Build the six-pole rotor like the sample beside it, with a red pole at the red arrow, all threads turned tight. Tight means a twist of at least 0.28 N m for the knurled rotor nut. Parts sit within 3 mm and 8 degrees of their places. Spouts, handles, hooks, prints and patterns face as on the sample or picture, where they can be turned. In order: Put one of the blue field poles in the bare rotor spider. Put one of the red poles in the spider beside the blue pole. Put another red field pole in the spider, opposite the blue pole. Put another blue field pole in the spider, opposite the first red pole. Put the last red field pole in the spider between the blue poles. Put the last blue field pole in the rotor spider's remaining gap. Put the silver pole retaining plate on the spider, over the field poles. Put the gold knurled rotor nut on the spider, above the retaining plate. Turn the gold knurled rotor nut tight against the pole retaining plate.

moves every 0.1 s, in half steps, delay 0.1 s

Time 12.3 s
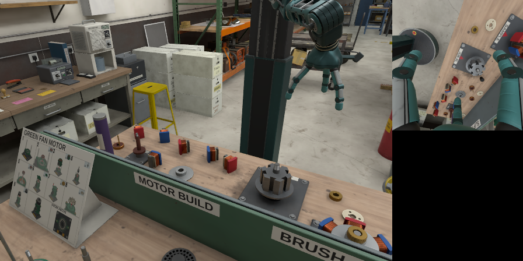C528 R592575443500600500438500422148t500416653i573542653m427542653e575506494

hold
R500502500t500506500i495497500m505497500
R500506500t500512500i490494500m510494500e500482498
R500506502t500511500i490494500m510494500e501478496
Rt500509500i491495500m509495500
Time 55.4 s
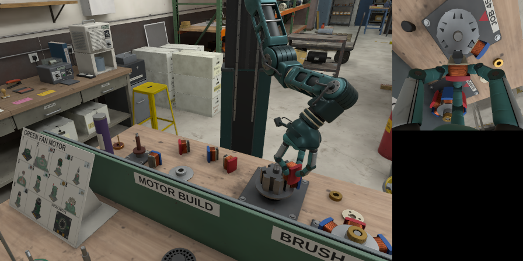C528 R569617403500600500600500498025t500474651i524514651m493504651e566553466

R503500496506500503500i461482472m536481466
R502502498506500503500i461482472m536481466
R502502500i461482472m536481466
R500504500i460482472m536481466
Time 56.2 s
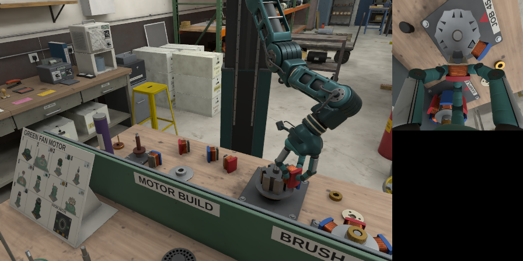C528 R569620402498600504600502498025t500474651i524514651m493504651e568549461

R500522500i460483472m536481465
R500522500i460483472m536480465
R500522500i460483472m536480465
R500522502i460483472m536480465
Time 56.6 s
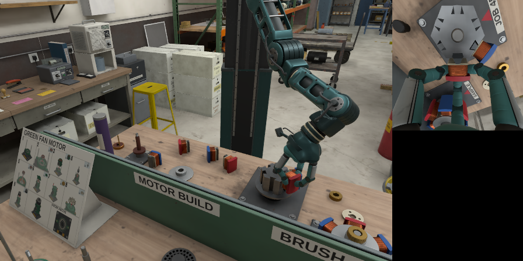C528 R569626402498600504600502498025t500474651i524514651m493504651e569547459

R500518502i460483472m536480465
R500514500i460483472m536480465
R500510500i460483472m536480465
R500510502t500522489i469485481m529484476
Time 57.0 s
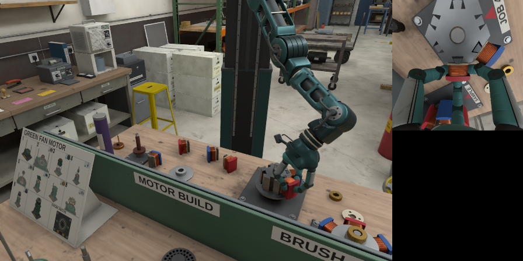C528 R569631402498600504600502498025t500474651i524514651m493504651e570543455

R500504502t500508497i488495495m511494493
R500496502t500499500i500500501m499500500
Rt500499500i501501500
R500496502t500499500i501501500m499501500
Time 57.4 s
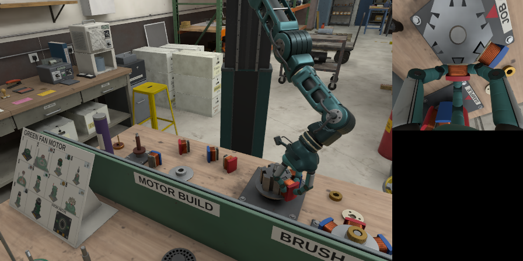C528 R569632402498600504600502498027t500472652i524514652m492505652e571540453

Rt500499499i502501499m499501499
Rt500495500i505503500m494503500
Rt500491500i508505500m487508500
Rt500493501i509505501m483510501
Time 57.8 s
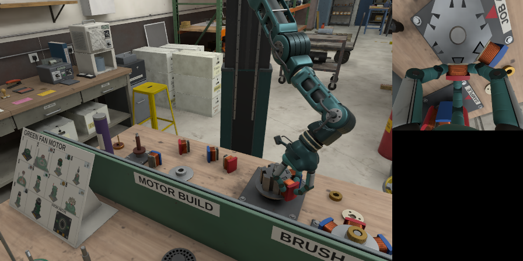C528 R569632402498600504600502498033t500469651i526515652m489506652e570541454

Rt500498501i510506501m486508501
R499500504t500502500i510506500
R501484504t500503500i510506501m496502500
R499464506t500500501i511506500m496502499
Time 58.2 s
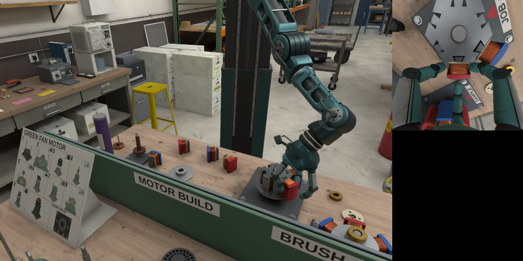C528 R569631402498600504600502498053t500464652i531518652m472516653e570541454

R493444509t500499500
R486434514i498499500m498501500
R470430524500498500500i493496501
R451424533500496500500i491495500
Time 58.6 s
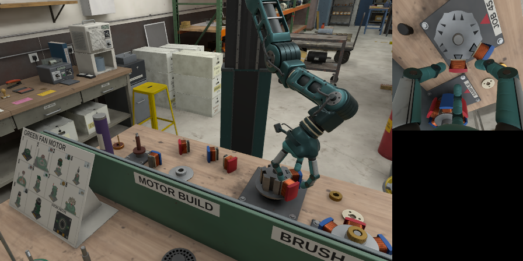C528 R568621404498600504600502498062t500464652i541523652m469518652e567551463

R428436540
R406460537500498500500i496498500
R392484535500498500500
R390500537500496500500
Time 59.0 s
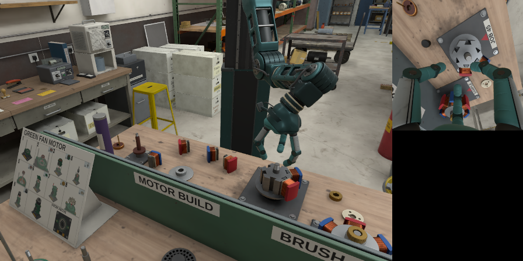C528 R553607412499600503600501501056t500464652i532519652m469518652e559559474

R391506543
R396504552498498500500
R399504558498498500500
R402504565500496502500
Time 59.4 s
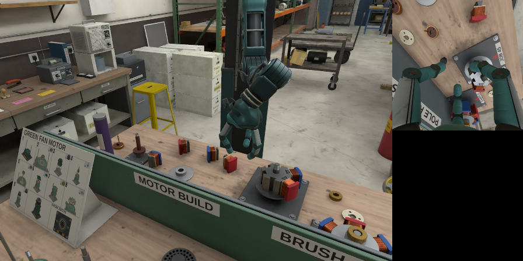C528 R529608421500600503600500503056t500464652i531518653m469518652e549565485

R408502568500496502500
R411502572
R416504579498498500500
R421506586
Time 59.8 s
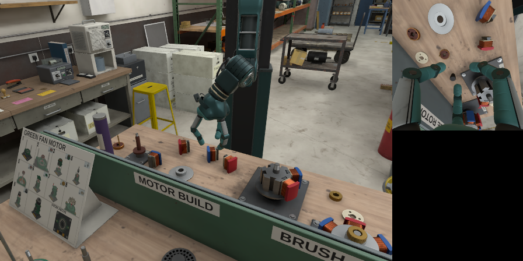C528 R509608436500600502600500505056t500464652i531518653m469518652e545568497

R428504591500496502500
R436504596
R441506599500498502500
R447508602500498500500
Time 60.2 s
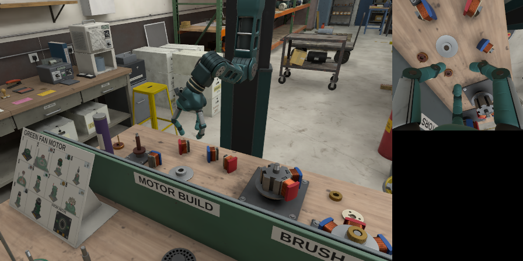C528 R492609456500600501600500507056t500464652i531518653m469518652e546570509

R451516602500496500500
R458530599
R467552588500498502500
R480574568500498502500
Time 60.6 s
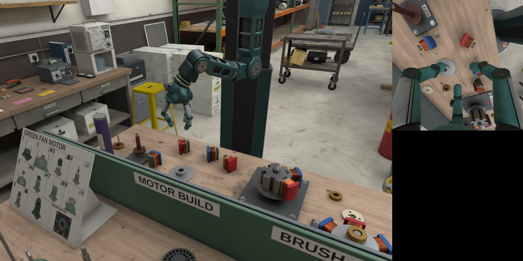C528 R482613478501600500600499510056t500464652i531518653m469518652e552570517

R492578545
R498568530502498500500
R500544516
hold
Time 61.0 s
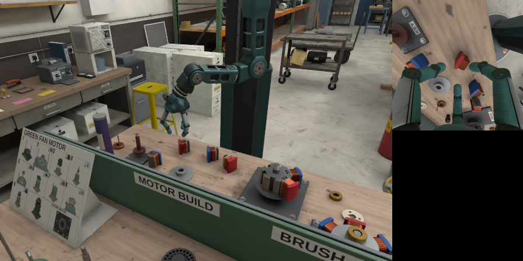C528 R479629490501600500599499511056t500464652i531518653m469518652e557570518

R500504500500500502500
hold
R502500500
hold
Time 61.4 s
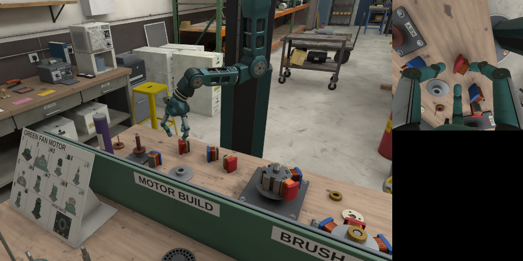C528 R479631491500600500599500511056t500464652i531518653m469518652e557570518

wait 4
R500500498
hold
hold
hold
R500512500500498500500
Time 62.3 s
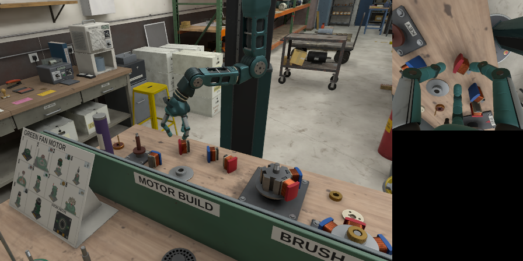C528 R479631490500600500599500511056t500464652i531518653m469518652e557570518

R500524498
R500532498500498500500
R500536498
R500536500
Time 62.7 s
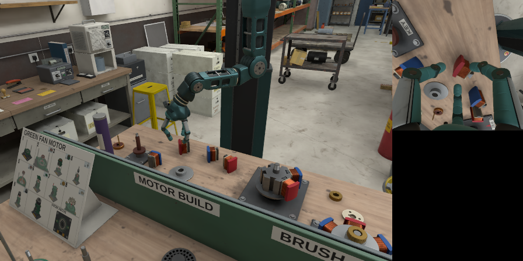C528 R479637490500600500599500513056t500464652i531518653m469518652e557570518

R500532500t500502500i497498500m502499500
R500526500i497498499m503498499
R500520500t500509498i488493496m512493496
R500510500t500503500i498499500m502499500
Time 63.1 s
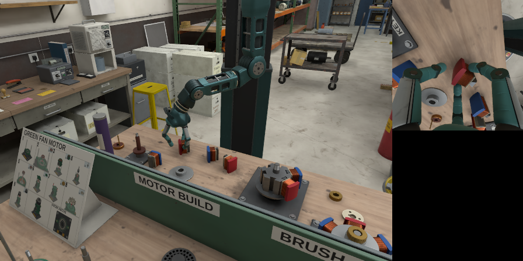C528 R479643490500600500599500513050t500466652i528516652m471517652e556570518

Rt500506499i492495498m508496498
Rt500498501i502501502m497502502
Rt500500501i503502501
R500502500t500503501i503502501
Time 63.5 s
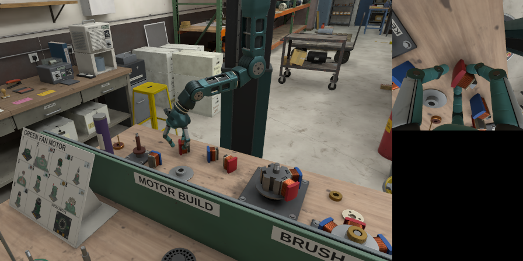C528 R479644490500600500599500513043t500470652i526515652m474515652e556570518

hold
R500500500t500505500
Rt500505500
Rt500505500
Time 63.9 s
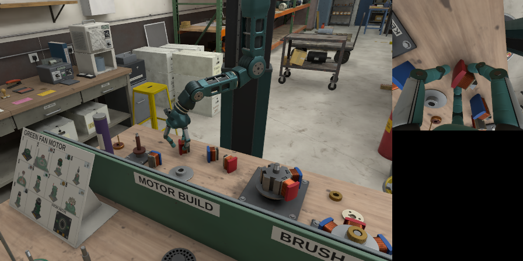C528 R479644490500600500599500513043t500475652i528516652m473516653e556570518

Rt500505500
Rt500505500
Rt500505500
Rt500505500
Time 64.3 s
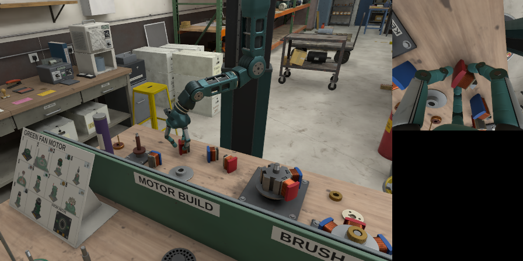C528 R479644490500600500599500513038t500481652i528516652m473516653e556570518

Rt500505500
Rt500505500
Rt500505500
Rt500501500i499499500m501499500
Rt500505497i492495497m508495497
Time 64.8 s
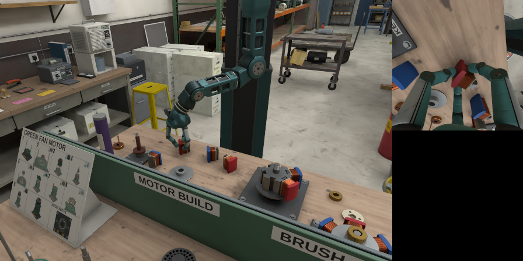C528 R479644490500600500599500513034t500487653i528516652m473516653e555570518

Rt500512493i483490493m517490493
Rt500519488i476486487m525486487
Rt500519488i476486487m524486487
Rt500518489i477487488
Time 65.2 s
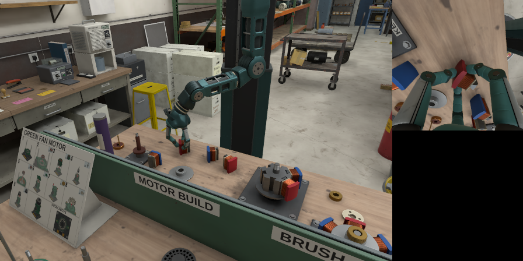C528 R479645490500600500599500513026t500490651i523513651m477513651e555570518

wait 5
R500496500
hold
hold
R502480498t500521487i473484484m528484483
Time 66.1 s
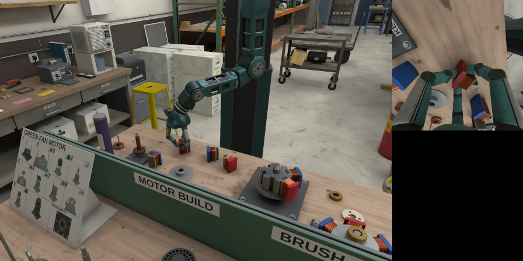C528 R479644490500600500599500513026t500490651i523513651m477513651e555570518

R503460496t500526482i466480477m535479476
R502436484t500527481i465479475m536479474
R506418471500502498500m536479474
R513410453500504498500m536479474
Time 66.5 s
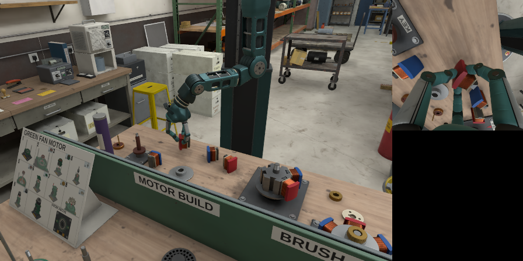C528 R480635488500600500599500513025t500491650i523513651m477513651e557570518

R519414438500504500500
R531432424500504500500
R543452413498504498500
R551470408498504498500
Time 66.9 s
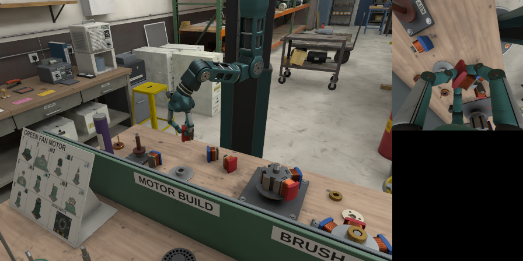C528 R485619474499600500600501510025t500491650i523513651m477513651e553570518

R556478407500506500500
R561486410
R565486410498504498500
R570488417498504498500
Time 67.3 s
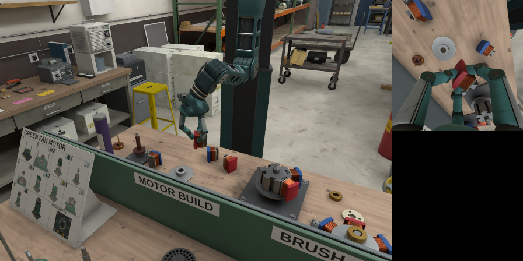C528 R498616453499600500600501506025t500491650i523513651m477513651e548570512

R576488422500504498500
R579488426500504498500
R585488431498504498500
R588490438498504498500
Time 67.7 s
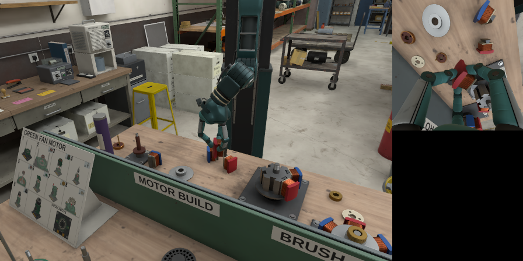C528 R515614436499600500600501503025t500491650i523513651m477513651e547569501

R589490442500504498500
R587494444500504498500
R580500451500504498500
R561510466
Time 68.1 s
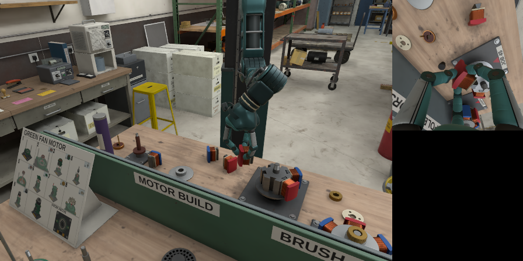C528 R534613423499600500600501500025t500491650i523513651m477513651e550567490

R543516480498502498500
R521510493
hold
hold
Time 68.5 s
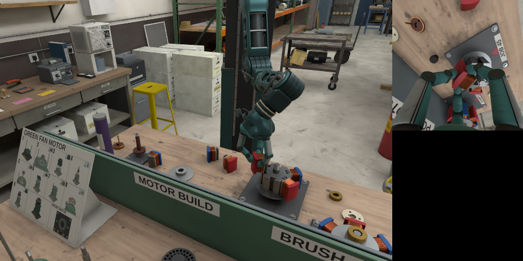C528 R542616419499600500600501498025t500491650i523513651m477513651e553565485

R500496502500500498500
hold
hold
hold
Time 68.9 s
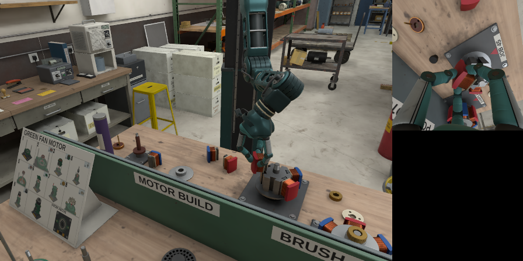C528 R542616419500600500600500498025t500491650i523513651m477513651e553565485

R498498500501500496500t500526482i465479475m536478473
R498500500499500494500
R498500500499500494500
R498500500501500494500
